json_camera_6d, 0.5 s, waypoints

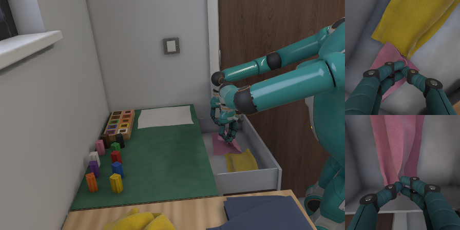R 245 37 1447, 9 90 42, -99 10 0, 0, tips 0 -8 145, 12 4 146, -12 3 146. L 255 109 1285, 9 91 41, -81 31 -51, 0, tips 0 6 146, 12 -5 146, -12 -4 147. Base. Camera 1415, -10 -91 -41
{"right": {"position": [0.245, 0.037, 1.447], "rotation": [0.047, 0.415, -0.908, -0.995, 0.104, -0.004], "gripper": 0.000, "thumb": [0.000, -0.008, 0.145], "index": [0.012, 0.004, 0.146], "middle": [-0.012, 0.003, 0.146]}, "left": {"position": [0.255, 0.109, 1.285], "rotation": [0.586, 0.287, -0.758, -0.805, 0.306, -0.508], "gripper": 0.000, "thumb": [0.000, 0.006, 0.146], "index": [0.012, -0.005, 0.146], "middle": [-0.012, -0.004, 0.147]}, "base": [0.000, 0.000, 0.000]}

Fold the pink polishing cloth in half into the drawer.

{"right": {"position": [0.278, 0.007, 1.434], "rotation": [0.038, 0.411, -0.911, -0.994, 0.106, 0.006], "gripper": 0.000, "thumb": [0.000, 0.008, 0.136], "index": [0.012, -0.008, 0.141], "middle": [-0.012, -0.007, 0.140]}, "left": {"position": [0.285, 0.085, 1.272], "rotation": [0.529, 0.304, -0.792, -0.844, 0.288, -0.453], "gripper": 0.000, "thumb": [0.000, -0.013, 0.136], "index": [0.012, 0.008, 0.140], "middle": [-0.012, 0.010, 0.140]}, "base": [0.000, 0.000, 0.000]}
